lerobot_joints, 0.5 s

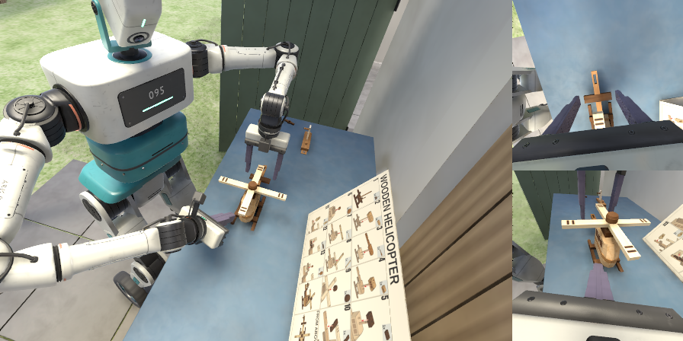R joints 75 48 -101 112 -67 27 -51, 397 5 38, 2 81 -59, 100 -2 0, 0. L joints 93 52 -95 122 90 -86 -2, 378 200 75, 0 -1 -100, 95 32 0, 85. Torso joints 338. Base. Camera 691 -408 733, -35 63 -69, 82 57 11
{"right_j1.pos": 75.0, "right_j2.pos": 48.2, "right_j3.pos": -101.0, "right_j4.pos": 111.5, "right_j5.pos": -67.3, "right_j6.pos": 27.2, "right_j7.pos": -50.6, "right_grip.pos": 0, "left_j1.pos": 93.2, "left_j2.pos": 52.5, "left_j3.pos": -95.3, "left_j4.pos": 122.0, "left_j5.pos": 90.3, "left_j6.pos": -86.3, "left_j7.pos": -2.1, "left_grip.pos": 66, "t1.pos": 337.6, "forward.pos": 0.0, "left.pos": 0.0, "turn_left.pos": 0.0}

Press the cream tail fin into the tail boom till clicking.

{"right_j1.pos": 75.0, "right_j2.pos": 48.2, "right_j3.pos": -101.1, "right_j4.pos": 111.5, "right_j5.pos": -67.3, "right_j6.pos": 27.2, "right_j7.pos": -50.5, "right_grip.pos": 0, "left_j1.pos": 98.8, "left_j2.pos": 63.4, "left_j3.pos": -89.8, "left_j4.pos": 122.6, "left_j5.pos": 97.8, "left_j6.pos": -94.3, "left_j7.pos": -11.9, "left_grip.pos": 61, "t1.pos": 337.5, "forward.pos": 0.0, "left.pos": 0.0, "turn_left.pos": 0.0}
